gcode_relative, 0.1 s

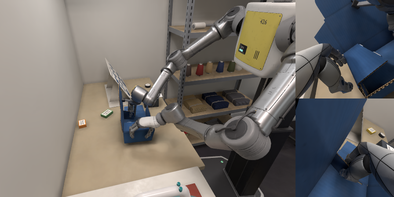R 701 -168 39, 14 12 -98, 15 -98 -10, 0, tips 18 45 133, 24 61 137, 6 56 134, -12 51 130. L 643 67 85, 31 -7 -95, -95 3 -31, 58, tips 13 -14 134, 22 -88 135, 6 -88 135, -11 -89 132. Base. Camera 643 724 700, -6 -86 -51, -100 7 0

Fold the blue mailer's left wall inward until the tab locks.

T2 G91 G1 X0.2 Y-2.4 Z-0.2 A0.2 B-0.3 C-4.0 S59.8
